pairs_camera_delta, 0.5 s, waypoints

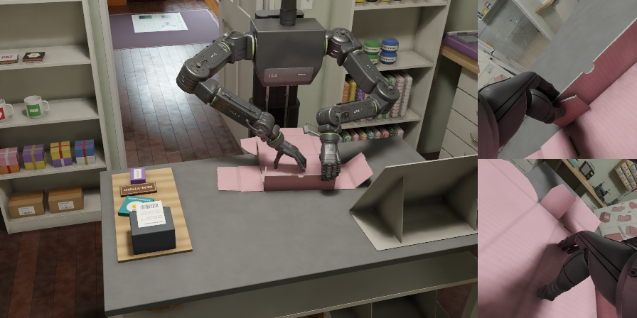R 182 28 1804, 1 86 51, 100 1 -2, 81, tips 13 -8 103, 18 89 104, 3 90 105, -10 91 103, -23 87 86. L 285 60 1665, -1 85 52, 4 -52 85, 4, tips 12 -30 104, 17 -47 105, 4 -46 104, -11 -46 102, -23 -47 91. Base. Camera 975, 1 -85 -52

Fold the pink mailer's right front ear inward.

R: position x=-50 y=-21 z=-25 rotation rx=+0.8 ry=-0.6 rz=+0.8 grip=-25 thumb thumb_x=+0 thumb_y=+11 thumb_z=+2 index index_x=+0 index_y=-15 index_z=+1 middle middle_x=+0 middle_y=-16 middle_z=+0 ring ring_x=+0 ring_y=-20 ring_z=+0 little little_x=+0 little_y=-14 little_z=+6 | L: position x=+0 y=+3 z=-1 rotation rx=+0.0 ry=+0.8 rz=+0.5 grip=-4 thumb thumb_x=+1 thumb_y=-10 thumb_z=-3 index index_x=+0 index_y=+6 index_z=-2 middle middle_x=+0 middle_y=+6 middle_z=-3 ring ring_x=+1 ring_y=+1 ring_z=-1 little little_x=+0 little_y=+1 little_z=+0 | base forward=+0 left=+0 turn_left=+0.0
